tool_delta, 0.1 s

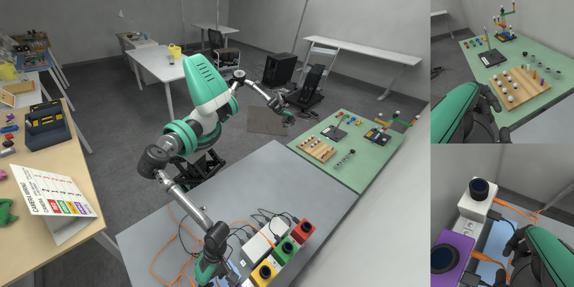R 26 754 134, 44 90 -4, -80 37 -46, 11, tips 16 29 106, 17 66 107, 7 44 68, -10 41 60, -22 40 54. L 540 758 1011, 23 88 -43, -89 0 -46, 14, tips 17 -27 107, 17 -68 108, 6 -43 74, -10 -40 66, -21 -39 59. Base. Camera 1748, 2 68 74, 100 -2 0

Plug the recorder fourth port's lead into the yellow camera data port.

R457503478494499497499t501500500i500498500m500500504r500500504l500500503 L500500500500500500499t500500500i500500500m500500500r500500500l500500500
